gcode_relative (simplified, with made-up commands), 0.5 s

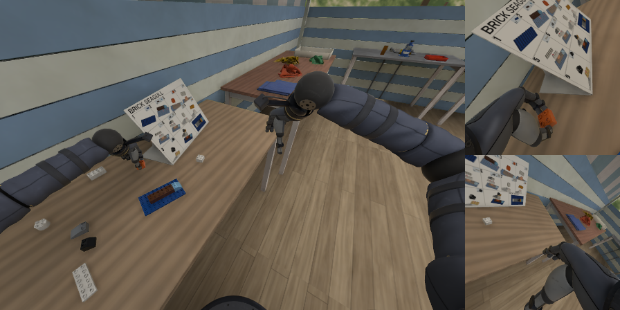R 548 -195 242, 0 0 -100, 100 0 0, 96, tips 15 -12 123, 21 106 124, 4 106 125, -13 107 122, -28 104 102. L 659 325 78, 1 0 -100, -96 -28 -1, 27, tips 15 -25 124, 23 -67 125, 6 -67 125, -10 -40 60, -21 -40 54. Base. Camera 133 -9 561, 74 -8 -67, -11 -99 0

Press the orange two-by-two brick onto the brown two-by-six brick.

T2 G91 G1 X-87.2 Y-72.0 Z8.3 A-0.2 B-0.1 C7.9 S12.5
T2 M100 (thumb) -0.3 -0.9 0.4
T2 M100 (ring) -0.4 -0.4 -1.5
T2 M100 (little) -0.3 -0.9 -1.6
